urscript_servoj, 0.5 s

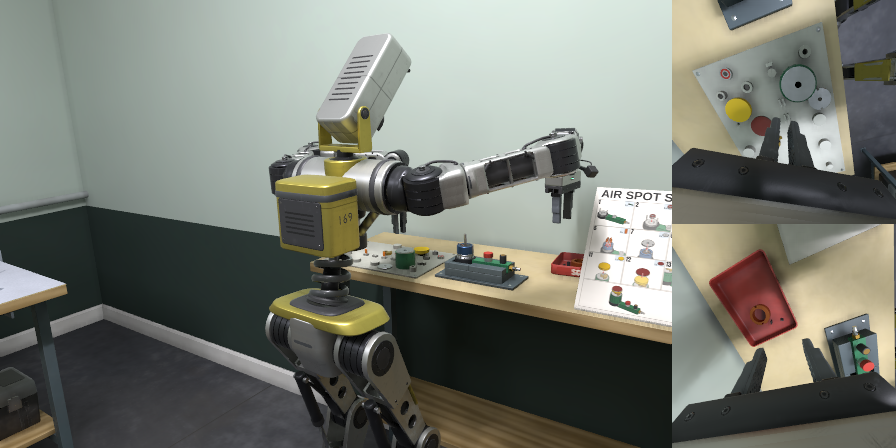R joints 105 45 -105 68 101 -90 -64, 544 -327 154, 0 0 -100, -100 8 0, 50. L joints 93 36 -92 115 92 -89 -38, 379 100 103, 1 0 -100, -89 46 -1, 12. Torso joints 407. Base. Camera -975 -908 536, 71 67 -23, 67 -74 -6
servoj([1.8282, 0.7767, -1.8253, 1.1811, 1.7693, -1.5727, -1.1137]) # right
rq_move(138) # right
servoj([1.6206, 0.6220, -1.6031, 2.0011, 1.6005, -1.5450, -0.6693]) # left
rq_move(226) # left
set_torso([0.407])
set_base([0.000, 0.000, 0.0000])

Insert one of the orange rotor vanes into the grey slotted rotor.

servoj([1.5227, 0.8024, -1.6552, 2.0577, 1.4822, -1.4797, -0.2529]) # left
set_base([0.000, 0.000, 0.0002])
